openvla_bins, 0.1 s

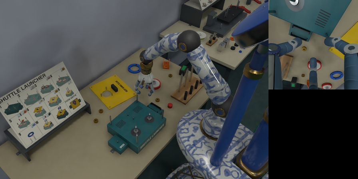R 66 8 1543, 0 72 69, -67 -51 54, 56, tips 0 -36 147, 31 18 147, -31 18 147. Base. Camera 2022, 0 -71 -70

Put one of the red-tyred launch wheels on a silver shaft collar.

134 113 143 128 129 129 100 128 128 128 128 128 128 128 128 128 128 128 128
